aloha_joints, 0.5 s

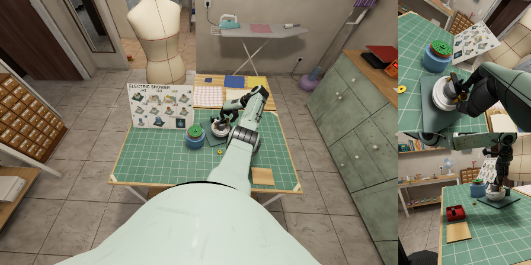R joints 23 53 35 37 -88 -90, 746 -144 1003, -1 0 -100, 41 91 0, 18, tips 19 30 148, 20 82 150, 8 52 89, -13 49 80. Torso joints 780. Camera 102 3 1750, 58 3 -81, 5 -100 0
[0.394, 0.927, 0.613, 0.644, -1.531, -1.562, 0.16, 0.019, 0.030, 0.148, 0.020, 0.082, 0.150, 0.008, 0.052, 0.089, -0.013, 0.049, 0.080, 0.780]

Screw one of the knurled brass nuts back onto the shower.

[0.391, 1.035, 0.392, 0.642, -1.501, -1.705, 0.15, 0.019, 0.030, 0.148, 0.020, 0.083, 0.150, 0.008, 0.052, 0.089, -0.013, 0.049, 0.079, 0.780]
